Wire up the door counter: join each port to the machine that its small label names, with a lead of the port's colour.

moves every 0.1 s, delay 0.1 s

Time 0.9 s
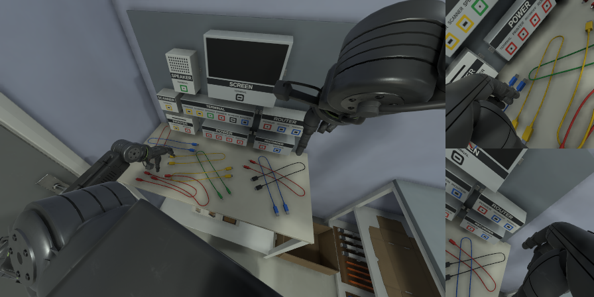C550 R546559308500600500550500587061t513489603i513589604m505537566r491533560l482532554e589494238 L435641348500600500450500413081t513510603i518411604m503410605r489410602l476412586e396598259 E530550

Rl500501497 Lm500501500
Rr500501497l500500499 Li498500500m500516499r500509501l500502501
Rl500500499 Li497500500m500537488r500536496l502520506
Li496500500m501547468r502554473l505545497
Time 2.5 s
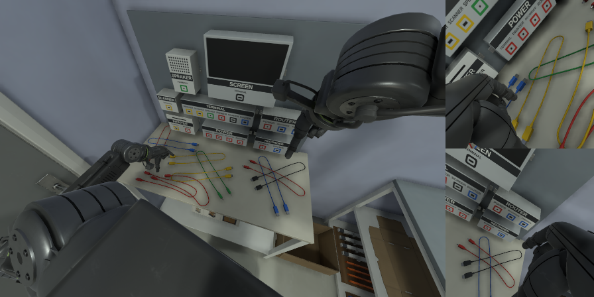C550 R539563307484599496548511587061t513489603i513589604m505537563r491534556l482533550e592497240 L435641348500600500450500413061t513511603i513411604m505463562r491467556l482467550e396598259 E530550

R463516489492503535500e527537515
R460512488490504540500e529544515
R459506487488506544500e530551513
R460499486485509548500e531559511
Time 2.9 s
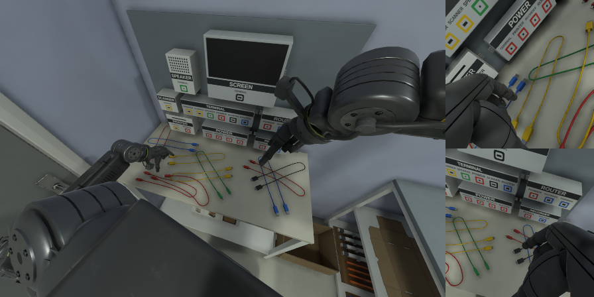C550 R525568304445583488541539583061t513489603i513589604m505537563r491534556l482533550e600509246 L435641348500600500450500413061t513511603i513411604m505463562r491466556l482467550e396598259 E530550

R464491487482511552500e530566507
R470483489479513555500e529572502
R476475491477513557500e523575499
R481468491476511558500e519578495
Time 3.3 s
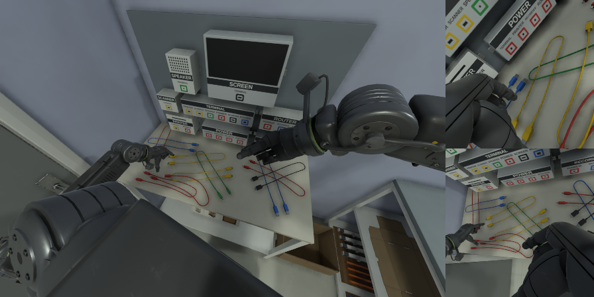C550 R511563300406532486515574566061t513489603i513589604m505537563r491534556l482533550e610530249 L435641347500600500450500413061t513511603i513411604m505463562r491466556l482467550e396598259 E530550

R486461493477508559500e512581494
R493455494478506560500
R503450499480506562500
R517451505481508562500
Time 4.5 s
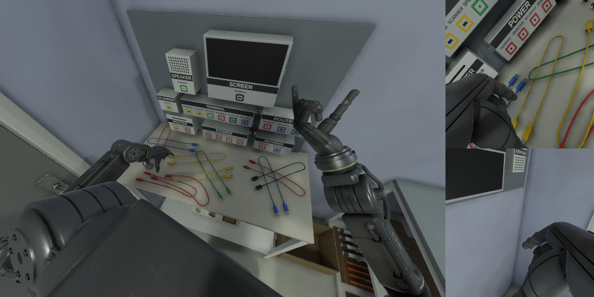C550 R553541318523424561413512548061t513489603i513589604m505537563r491534556l482533550e597608229 L435641348500600500450500413061t513511603i513411604m505463562r491466556l482467550e396598259 E530550

R586601500459521544500e445540452
R573608486460518541500e445532453
R558609473461515538500e447524455
R543605462464512535500e450517458
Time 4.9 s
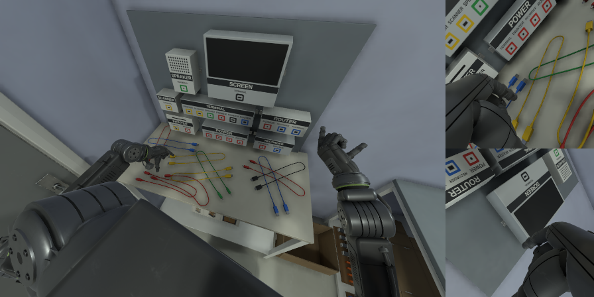C550 R583577319565482574425498566061t513489603i513589604m505537563r491534556l482533550e581623212 L435641348500600500450500413061t513511603i513411604m505463562r491466556l482467550e396598259 E530550

R530596455468510531500e454511461
R519584453473508527500e459506465
R511570454477506523500e465502470
R505556458481504520500e471500476
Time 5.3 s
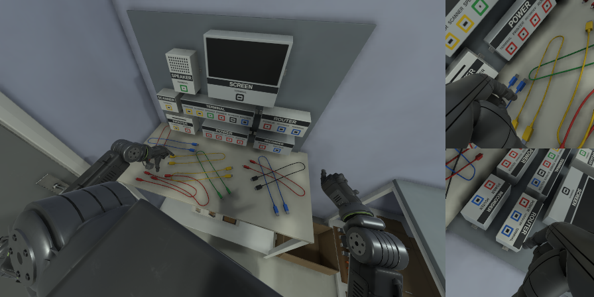C550 R594612305569533564433499574061t513489603i513589604m505537563r491534556l482533550e565627197 L435641348500600500450500413061t513511603i513411604m505463562r491466556l482467550e396598259 E530550

R502543465485503516500e477499482
R500530474489502511500e484499487
R500518484494501506500e490499493
R500508492497501503500e495500497
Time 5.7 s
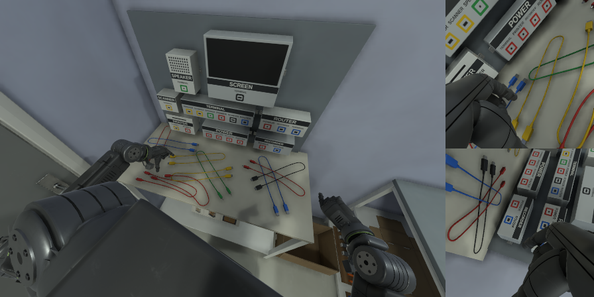C550 R594627293563555554435500576061t513489603i513589604m505537563r491534556l482533550e557627189 L435641348500600500450500413061t513511603i513411604m505463562r491466556l482467550e396598259 E530550

hold
hold
hold
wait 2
R501499498
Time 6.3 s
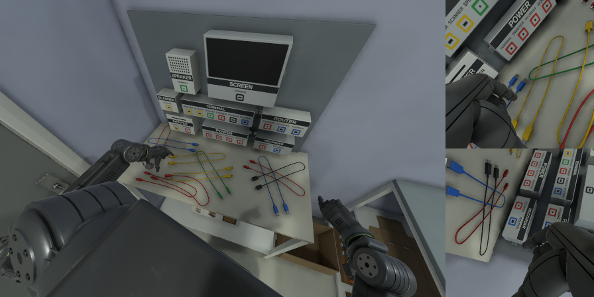C550 R594628292563557553436500577061t513489603i513589604m505537563r491534556l482533550e556627189 L435641348500600500450500413061t513511603i513411604m505463562r491466556l482467550e396598259 E530550

hold
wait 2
R511489497501498499500
R523477494502496498500
R535465491503493497500e545490495
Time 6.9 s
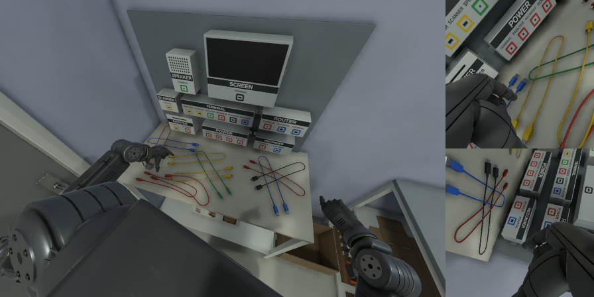C550 R596626291563557554435500576061t513489603i513589604m505537563r491534556l482533550e557626188 L435641348500600500450500413061t513511603i513411604m505463562r491466556l482467550e396598259 E530550

R542460489504492497500
R545457489504492497500
R546455489504492496500
R545454489504492496500e547478498
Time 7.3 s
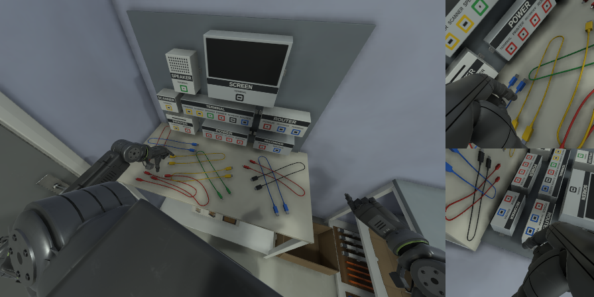C550 R610612288559552562428500569061t513489603i513589604m505537563r491534556l482533550e574622186 L435641348500600500450500413061t513511603i513411604m505463562r491466556l482467550e396598259 E530550

R545454489505492496500
R544455489505492496500
R543457489504492496500
R536463490504494497500
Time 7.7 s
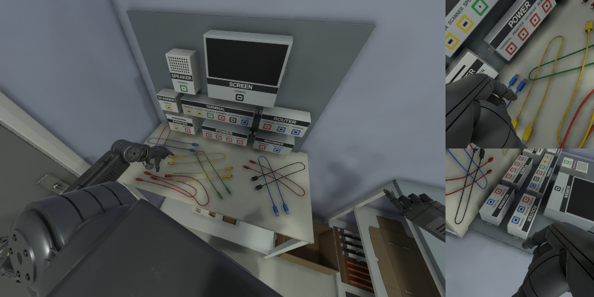C550 R626596285555546570421500562061t513489603i513589604m505537563r491534556l482533550e590614186 L435641348500600500450500413061t513511603i513411604m505463562r491466556l482467550e396598259 E530550

R529471492503495498500
R517482495
R507491498501499499500
hold
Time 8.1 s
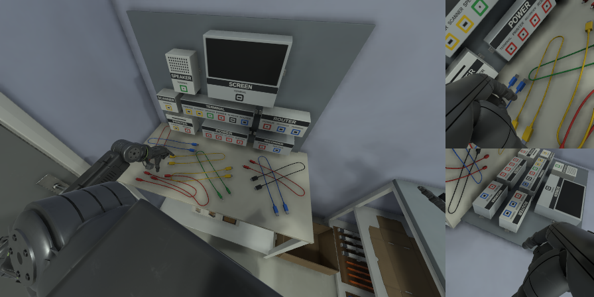C550 R635587283551543574418500557061t513489603i513589604m505537563r491534556l482533550e599607187 L435641348500600500450500413061t513511603i513411604m505463562r491466556l482467550e396598259 E530550

hold
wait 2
R500500499
R500501499
hold
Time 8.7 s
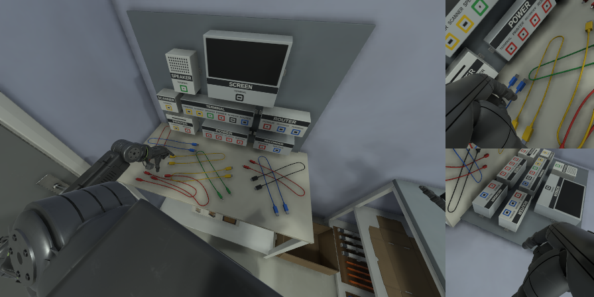C550 R635587283552542574418500557061t513489603i513589604m505537563r491534556l482533550e599607187 L435641348500600500450500413061t513511603i513411604m505463562r491466556l482467550e396598259 E530550

hold
hold
L491506497503498506500t500497501i500503501
L482513495506496512500t500492501i500508501
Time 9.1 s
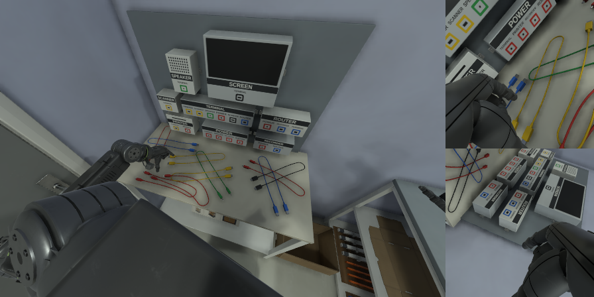C550 R635587283552542574418500557061t513489603i513589604m505537563r491534556l482533550e599607187 L435641348500600500450500413061t513511603i513411604m505463562r491466556l482467550e396598259 E530550

L472520493510495518500t500490498i500511496
L467524492511494522500t500489493i500512491
L465527492512493524500t500489488i500511487
L466530492512493525500t500490488i500510490
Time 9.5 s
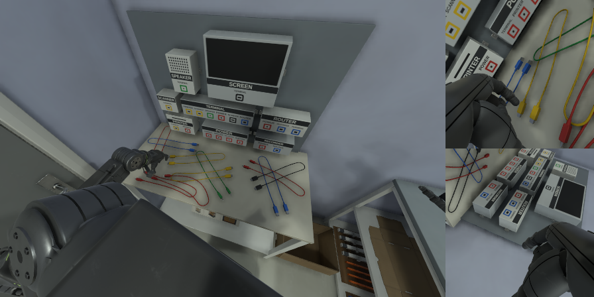C550 R635587283552542574418500557061t513489603i513589604m505537563r491534556l482533550e599607187 L426647347482598509455500411043t513500602i513424601m505463562r491466556l482467550e398600253 E530550

L470533493512493525500t501488492i501510495
L475534494511493525500t501489497i501510499
L482531495509494522500t501491499i501510500
L487525496506495517500t501491500i501505500
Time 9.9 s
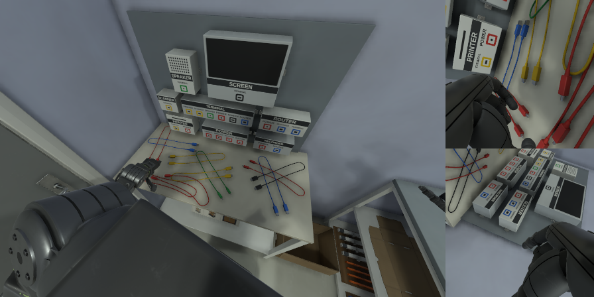C550 R635587283552542574418500557061t513489603i513589604m505537563r491534556l482533550e599607187 L414658345453586519463500407023t514486591i514437592m505463562r491466556l482467550e407609244 E530550

L493516498504497510500t500496500i500502499
Lt500493497i502510495m500500498r500500498l501500498
Lt499504500i500502500m501500500r500500499l501500500
L499500499500500501500t500499500m500500501r500501500
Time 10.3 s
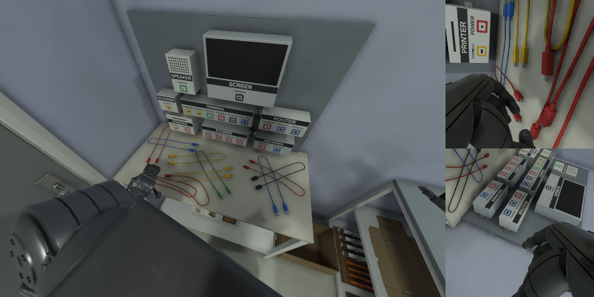C550 R635587283552542574418500557061t513489603i513589604m505537563r491534556l482533550e599607187 L410664344440577521467500406011t514478590i515444590m505463562r491466555l482467550e416615241 E530550

Lt501494498i501505499m500501500r500500499l500501500
Lt501500500i500498501m500500501r500500501l500500501
L500501500t500500501
L501510501500499500500r500500501
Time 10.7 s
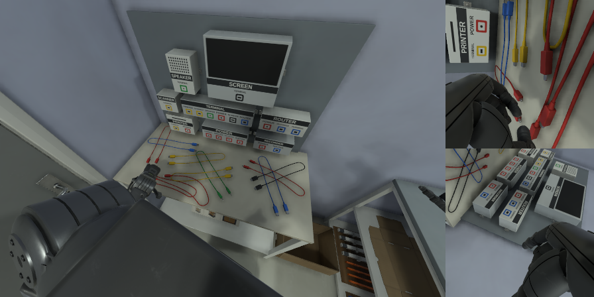C550 R635587283552542574418500557061t513489603i513589604m505537563r491534556l482533550e599607187 L410664344439576521467500406005t515474589i516449590m505464562r492466555l482467550e417615241 E530550

L501519502500498500500
L501522502
L501519501
L500515501
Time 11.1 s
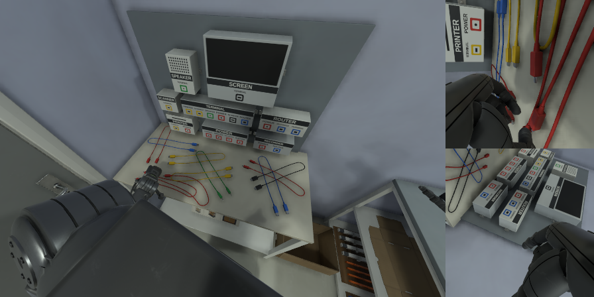C550 R635587283552542574418500557061t513489603i513589604m505537563r491534556l482533550e599607187 L411670345439576520469500405010t514476591i515444592m506463563r492466556l482467550e420617242 E530550

L499512500
L499508499
hold
hold
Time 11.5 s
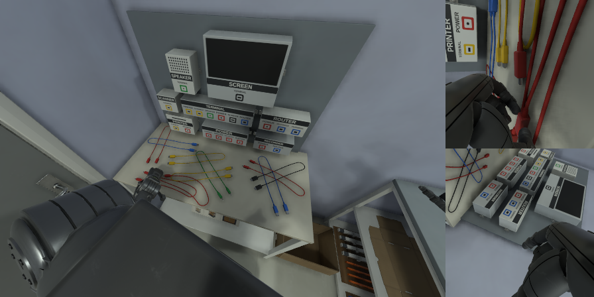C550 R635587283552542574418500557061t513489603i513589604m505537563r491534556l482533550e599607187 L411674345439576520469500405010t514476591i515444592m506463563r492466556l482467550e422619243 E530550

hold
Lt500495499i500505500
hold
hold
Li501505500
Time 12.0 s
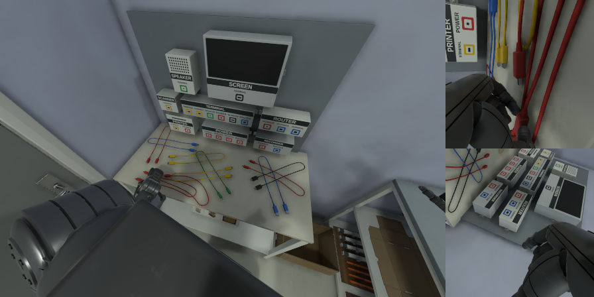C550 R635587283552542574418500557061t513489603i513589604m505537563r491534556l482533550e599607187 L411674345439576520469500405006t514473590i515446592m506463563r492466556l482467550e422619243 E530550

Li500505500
hold
Lt501498499i501505498m500500499l500500499
Lt502486493i503515491m500500497r500500498l500500498
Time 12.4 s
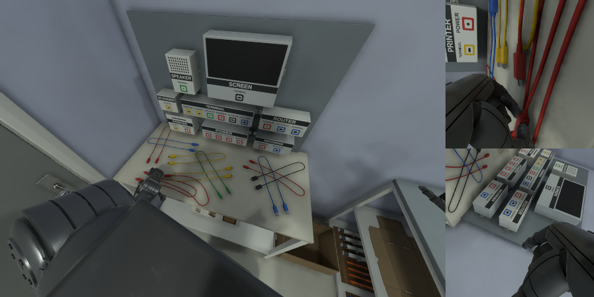C550 R635587283552542574418500557061t513489603i513589604m505537563r491534556l482533550e599607187 L411674345439576520469500405003t514472590i515449592m506463563r492466556l482467550e422619243 E530550

Lt504478485i506522483
Lt504475482i506524480m500500497r500500497l501500498
Lm500500497l501500498
Lr500500498
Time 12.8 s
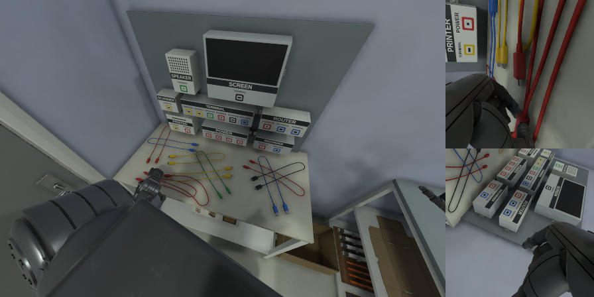C550 R635587283552542574418500557061t513489603i513589604m505537563r491534556l482533550e599607187 L411674345439576520469500405001t515471590i515451591m506463560r492466554l482467548e422619243 E530550

Li506525480m500500497r500500498l500500498
Lt504475481r500500498l500500498
hold
Li506526479m500500498r500500498l500500498
L503500498
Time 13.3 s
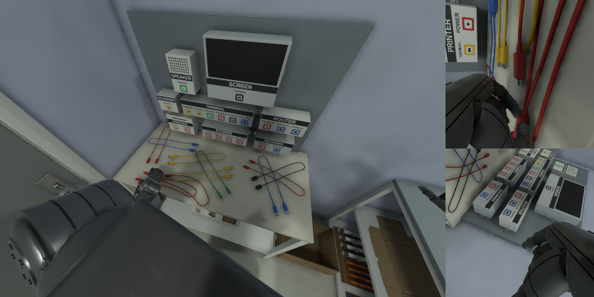C550 R635587283552542575418500557061t513489603i513589604m505537563r491534556l482533550e599607188 L411674345439576520469500405001t515470590i515450592m506463556r492467551l482467545e422619243 E530550

L512499496
L520497493t504475480m500499498r500499498l500499499e509503494
L525494492e508502493
L523486493500501499500
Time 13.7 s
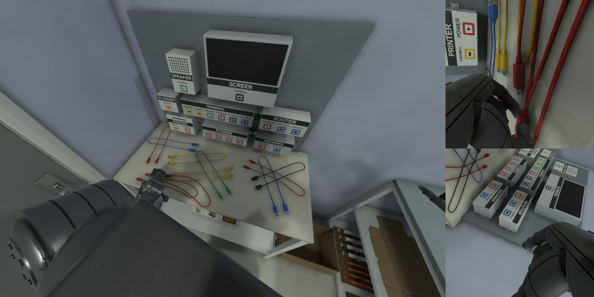C550 R635587283552542574418500557061t513489603i513589604m505537563r491534556l482533550e599607187 L416673343439576520469500405001t515470590i515450592m506463554r492466548l482466544e424619242 E530550

L520475498500504500500
L520463504500509500500
L525455510500515500500
L535454513500521499500
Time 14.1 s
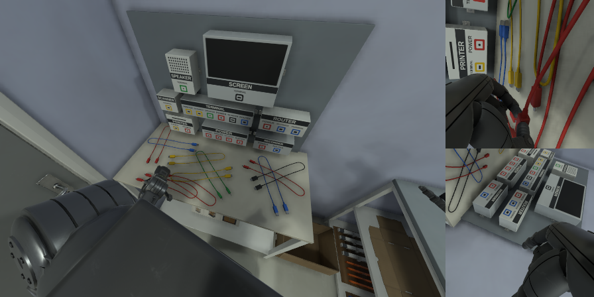C550 R635587283552542574418500557061t513489603i513589604m505537563r491534556l482533550e599607188 L423664343440576524463500407001t515470590i515450592m506462553r492466548l482466544e422618240 E530550

L544460514500524500500
L553471514500525500500
L559483513500524500500
L562492512500524499500
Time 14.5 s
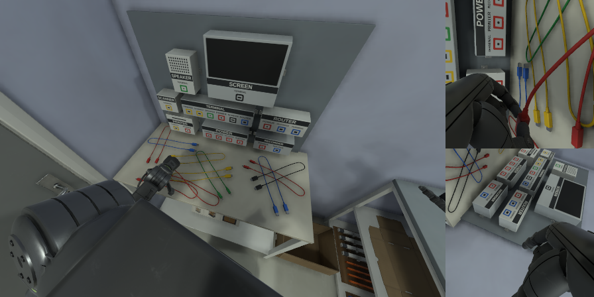C550 R635587283552542574418500557061t513489603i513589604m505537563r491534556l482533550e599607187 L440651349449576540439500421001t515470590i515450592m506462553r492466548l482466544e413613247 E530550

L563498512500524499500
L563500512500524499500
L563500512500523499500
L563499512500523499500
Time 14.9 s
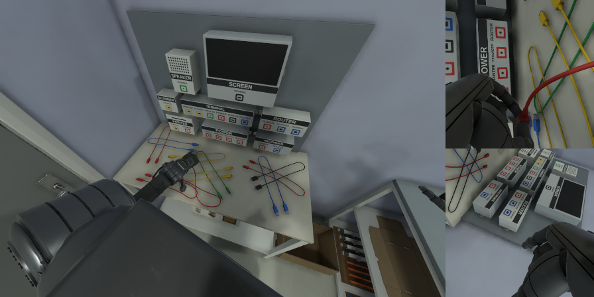C550 R635587283552542574418500557061t513489603i513589604m505537563r491534556l482533550e599607187 L462650353462576552419500441001t515470590i515450592m506462553r492466548l482466544e412614259 E530550

L564499512500523499500
L564500512500524500500
L563500512500524500500
L563500512500524499500i506527478r500499499l500499499
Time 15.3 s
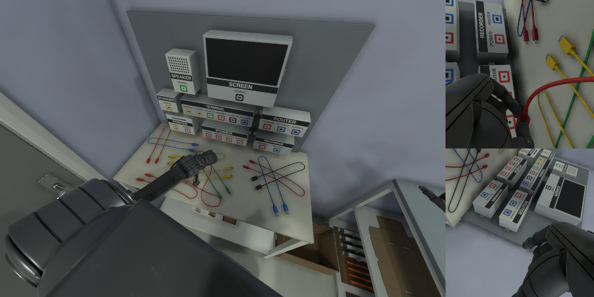C550 R635587283552542574418500557061t513489603i513589604m505537563r491534556l482533550e599607187 L485650358477576561406499466001t515470590i515450592m506462553r492466548l482466544e416616274 E530550

L562500514500524499500
L560503520500524499500
L554507529500526499500
L544512540499526499500e529477559
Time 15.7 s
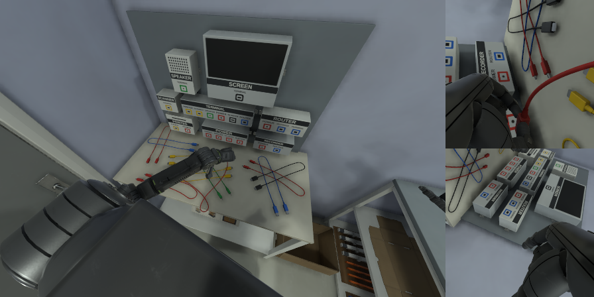C550 R635587283552542574418500557061t513489603i513589604m505537563r491534556l482533550e599607187 L508651363495576565400499494001t515470590i515450592m506462553r492465547l482465543e424615291 E530550

L532516549499526499500e531471559
L521516552500522499500
L512513547501517499500
L507508534501511498500
